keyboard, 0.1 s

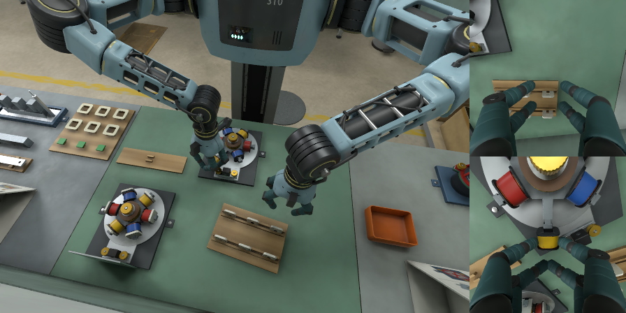R -74 595 346, -4 99 -10, 76 -3 -64, 27, tips 18 -21 130, 19 23 131, -19 5 125, -19 -5 125. L 126 532 203, 0 100 0, 95 0 -33, 36, tips 18 26 131, 19 -26 131, -19 -26 131, -19 26 131. Base. Camera 647, 0 85 53, 100 0 0

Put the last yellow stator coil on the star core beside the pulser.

R> d1 w2 x15 L> x1
